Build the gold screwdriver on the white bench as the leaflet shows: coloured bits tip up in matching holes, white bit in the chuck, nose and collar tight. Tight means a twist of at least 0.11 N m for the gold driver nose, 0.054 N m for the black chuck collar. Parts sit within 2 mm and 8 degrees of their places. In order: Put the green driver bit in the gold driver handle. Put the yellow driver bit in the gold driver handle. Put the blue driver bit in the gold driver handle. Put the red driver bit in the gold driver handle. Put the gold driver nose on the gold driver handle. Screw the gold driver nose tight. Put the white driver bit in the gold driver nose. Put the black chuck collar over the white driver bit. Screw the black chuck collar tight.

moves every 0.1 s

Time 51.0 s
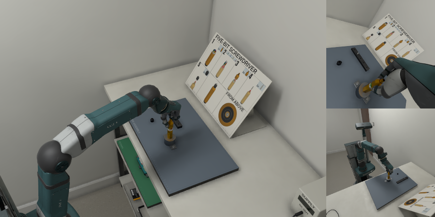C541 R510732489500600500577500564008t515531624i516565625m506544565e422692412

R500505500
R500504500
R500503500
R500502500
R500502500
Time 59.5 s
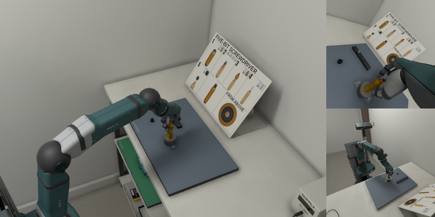C541 R510735489500600500577500564014t508527625i523567626m506545570e421692412

Rt492509500i507492500
Rt503512499i499489498
Rt511515498i493485496
Rt513515497i493485494
Rt513509499i494489496
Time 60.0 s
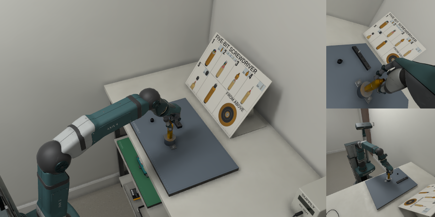C541 R510735489500600500577500564000t503538625i528558625m506545570e421692412

Rt514509498
Ri494489495
Rt513512496i494488494
Rt513513495i494487494
Rt513515494i494486494
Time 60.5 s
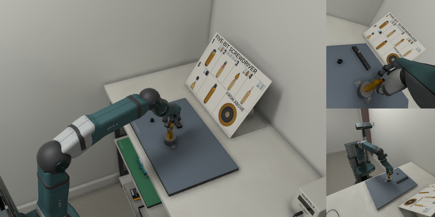C541 R510735489500600500577500564005t509533625i523561625m506545570e421692412

Ri495485494
Rt510517494
Ri500484495
Rt502498499i499503500
Rt501495499i499506500
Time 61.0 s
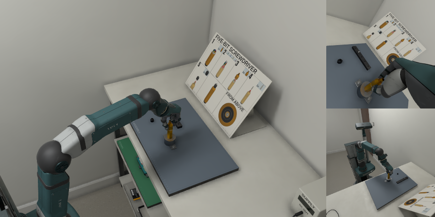C541 R510735489500600500577500564008t517531625i516563625m506545570e421692412

R500500500t499496500i500505500
Rt493498500i505503500
Rt487502500i511498500
Rt484506500i514494500
Rt489508500i510493500
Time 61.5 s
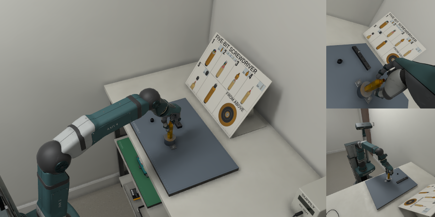C541 R510735489500600500577500564012t505528625i526566625m506545570e421692412

Rt498510500i502491499
Rt508514499i495487497
Rt513516498i493484495
Rt514509499i494489496
hold
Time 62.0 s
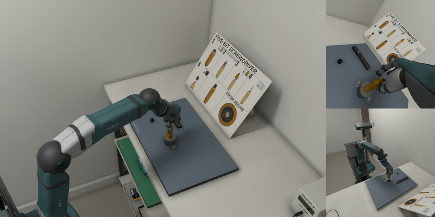C541 R510735489500600500577500564000t504537625i528558625m506545570e421692412

Rt513510497i493489495
Rt513512496
Rt513513495i494487494
Rt512515494i494486494
Rt511516494
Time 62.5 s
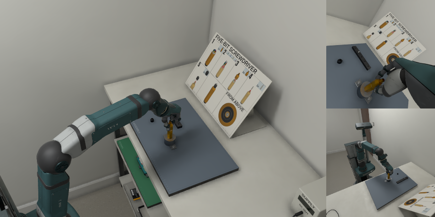C541 R510735489500600500577500564007t511532625i521562625m506545570e421692412

Rt510518494
Ri500485495
Rt502500499i498502500
Rt501496499i498505500
Rt500496500i498506500
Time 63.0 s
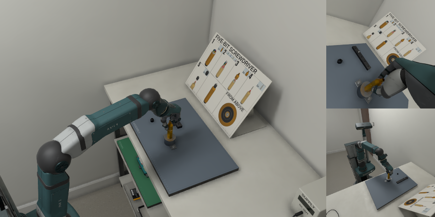C541 R510735489500600500577500564011t517529625i516565625m506545570e421692412

R500500500t496497500i502504500
Rt490500500i509500500
Rt485504500i514495500
Rt486507500i513493500
Rt494509500i506492499
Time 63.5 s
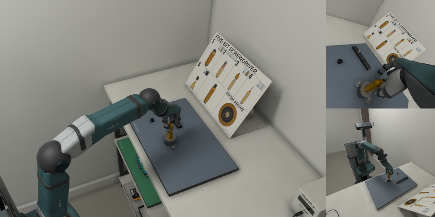C541 R510735489500600500577500564010t502530625i529564625m506545570e421692412

Rt505513499i498489498
Rt512516498i492485496
Rt514510498
hold
Rt513510498i495488495
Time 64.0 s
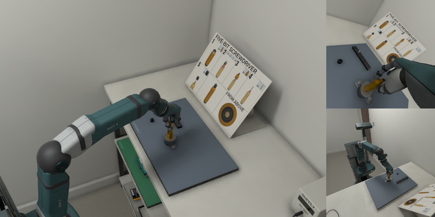C541 R510735489500600500577500564001t505535625i527559626m506545570e421692412

Rt512511497i494488495
Rt513513496i494488494
Rt513514495i494487494
Rt513515494i495486494
Rt512517494i495485494
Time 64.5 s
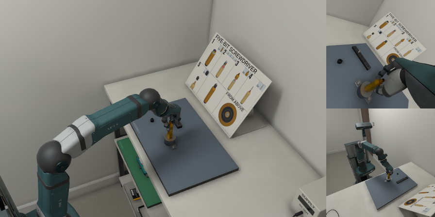C541 R510735489500600500577500564007t510532625i521562625m506545570e421692412

hold
Rt504500500i497502500
Rt502498499i499504500
Rt500496499i499506500
Rt499497500i501504500
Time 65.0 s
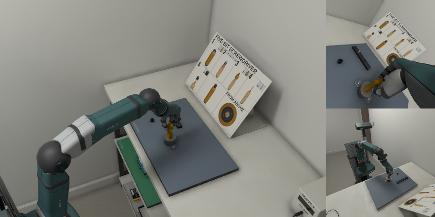C541 R510735489500600500577500564012t517528624i515566625m506545570e421692412

Rt493498500i507502500
Rt486503500i512497500
Rt485507500i514493500
Rt490508500i509492500
Rt501511500i501490499
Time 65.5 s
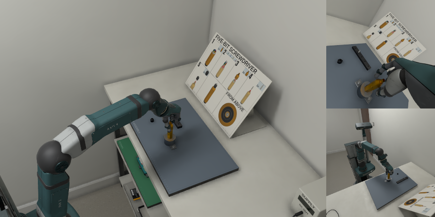C541 R510735489500600500577500564007t501532625i530563625m506545570e421692412

Rt509514498i494486496
Rt513516497i492485495
Rt513509499i493489496
Rt513509499
Rt513509497i494488495
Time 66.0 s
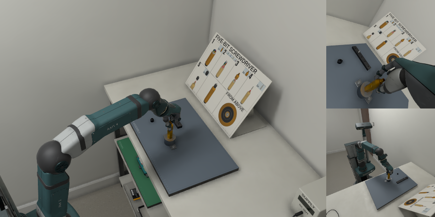C541 R510735489500600500577500564001t505536625i526559625m506545570e421692412

Rt513512496i494488495
Rt513513495i494487494
Rt513515494i495487494
Rt512517494i496486494
hold
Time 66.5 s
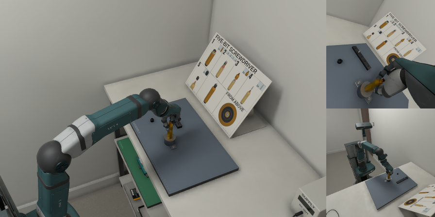C541 R510736489500600500577500564008t513531625i519563625m506545570e421692412

Ri499484495
Rt502499499i498502500
Rt501496499i499505500
R500500500t500495500i500505500
Rt495497500i504503500
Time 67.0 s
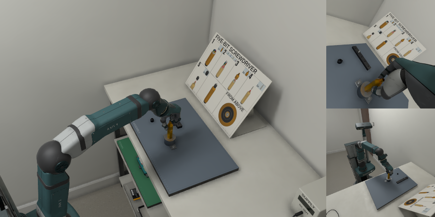C541 R510735489500600500577500564013t517528624i515567625m506545570e421692412

Rt488501500i510499500
Rt485505500i514495500
Rt487507500i512493500
Rt496509500i504492499
Rt506513499i496488497
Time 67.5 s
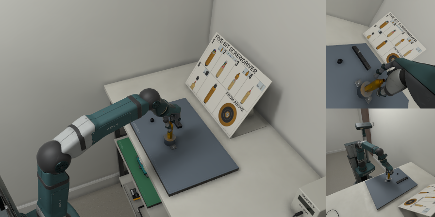C541 R510736489500600500577500564005t500533625i531561625m506545570e421692412

Rt513516497i492484495
Rt514510499i494489497
Ri494489496
Rt513509498
Rt513511496i494488494
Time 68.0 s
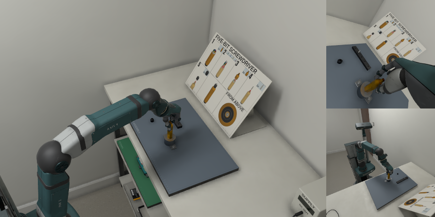C541 R510735489500600500577500564002t506535625i527559625m506545570e421692412

Rt513513495i494487494
Ri494487494
Rt512516494i495486494
Ri496485495
Rt509518494
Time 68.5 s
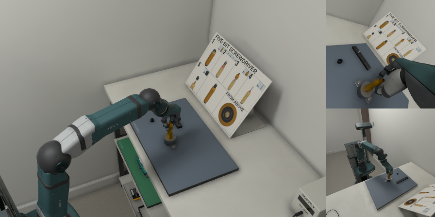C541 R510736489500600500577500564008t513531625i519562625m506545570e421692412

Rt503500499i497502500
Rt501497500i498504500
Rt501496500i499505500
Rt498497500i502504500
Rt492499500i508501500
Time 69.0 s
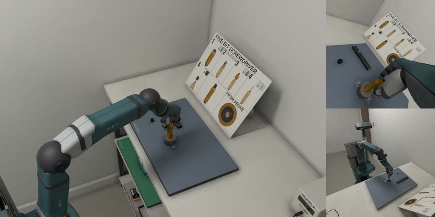C541 R510735489500600500577500564014t516527625i516568625m506545570e421692412

Rt486503500i513497500
Rt485507500i513493500
Rt492508499i507492499
Rt502512499i499489498
Rt510515498i493485496
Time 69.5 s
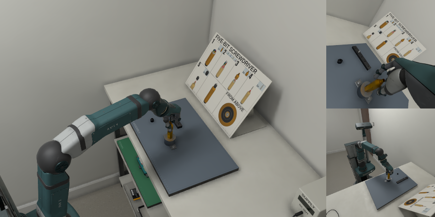C541 R510735489500600500577500564002t501535625i530559625m506545570e421692412

Rt512515497i492485495
Rt514509499i494489496
Rt514509498
Ri494489495
Rt513512496i493488494
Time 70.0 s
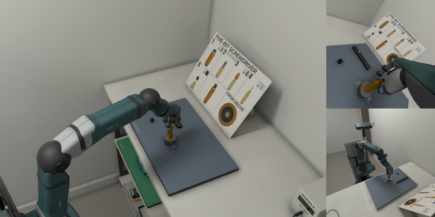C541 R510735489500600500577500564003t506534625i526559625m506545570e421692412

Rt513514495
Ri495486494
Rt511517494i496486495
Rt510518494
hold
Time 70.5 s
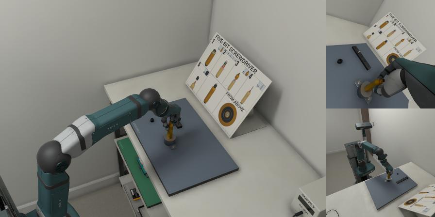C541 R510736489500600500577500564008t515531625i516563625m506545570e421692412

Rt502498499i499503500
Rt500495499i498506500
Rt499496500i500505500
Rt493498500i505503500
R500501500t487502500i511498500
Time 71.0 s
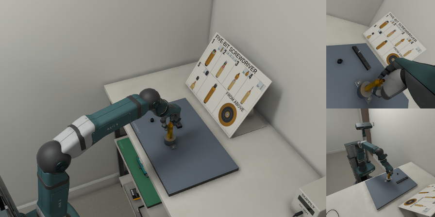C541 R510736489500600500577500564015t515527625i517568625m506545570e421692412

Rt485506500i514494500
Rt489508500i510493500
Rt499510500i503491499
Rt508514499i495487497
Rt512516497i492484495
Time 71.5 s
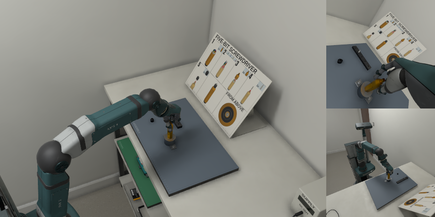C541 R510736489500600500577500564000t502537625i529558625m506545570e421692412

Rt514509499i494488496
Rt513509498i494489495
Rt513510497
Rt513512496i494488494
Rt513513495i494488494
